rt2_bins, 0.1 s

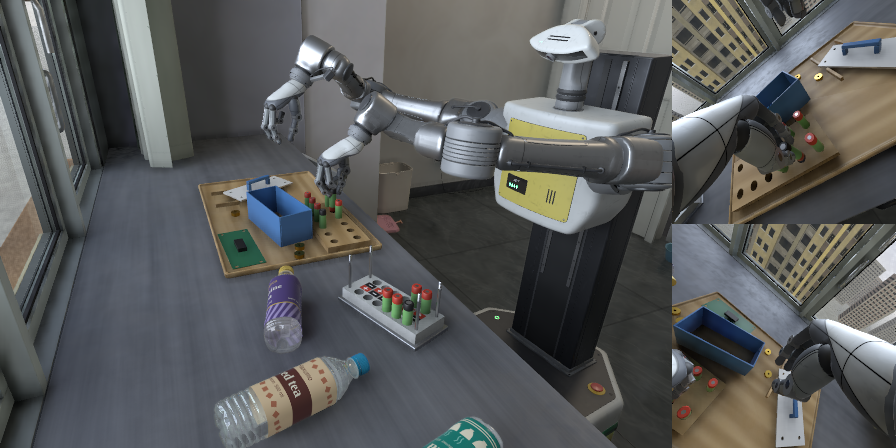R 628 -417 205, 0 0 -100, 100 0 0, 22, tips 15 31 134, 26 69 135, 7 69 135, -11 43 72. L 548 -286 83, 0 -1 -100, -99 13 0, 10, tips 16 -37 134, 26 -63 135, 7 -65 135, -11 -44 66. Base. Camera 1076 702 521, -43 -79 -43, -88 48 0

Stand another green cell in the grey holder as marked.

0 128 128 128 128 128 128 202 128 128 128 128 128 128 128 128 128 128 128 128 129 131 144 128 128 128 255 128 128 128 128 128 128 128 128 128 128 127 127 128 128 128
